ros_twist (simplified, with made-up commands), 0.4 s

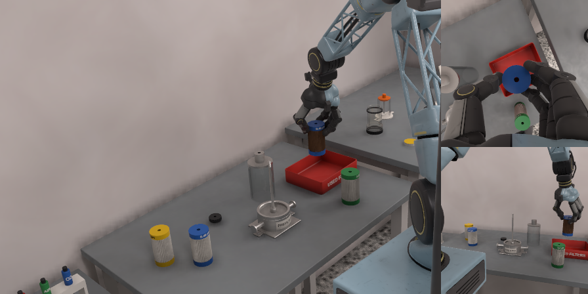R 732 -318 204, 35 -16 -92, -40 -91 0, 48, tips 0 -33 176, 30 26 178, 0 38 178, -30 23 177. Camera -479 936 966, 74 -53 -42, -62 -78 -11

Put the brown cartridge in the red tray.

twist: {linear: {x: 0.015, y: -0.051, z: -0.163}, angular: {x: -0.01, y: 0.00, z: -0.09}}
gripper: {position: 0.033}
thumb: {thumb_x: 0.000, thumb_y: 0.003, thumb_z: -0.001}
index: {index_x: 0.000, index_y: 0.000, index_z: 0.000}
middle: {middle_x: 0.000, middle_y: 0.000, middle_z: 0.000}
ring: {ring_x: 0.000, ring_y: 0.000, ring_z: 0.000}
